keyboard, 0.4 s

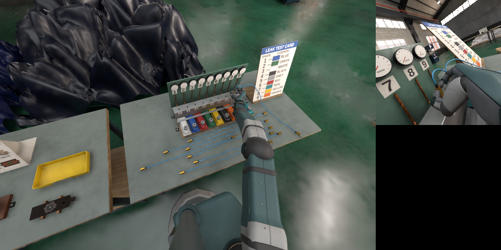R 330 664 672, -39 35 85, 88 -14 46, 2, tips 18 36 106, 18 60 106, 6 45 62. Base. Head 70 60. Camera 1565, 0 87 50, 100 0 0

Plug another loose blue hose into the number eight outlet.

> f7 x2
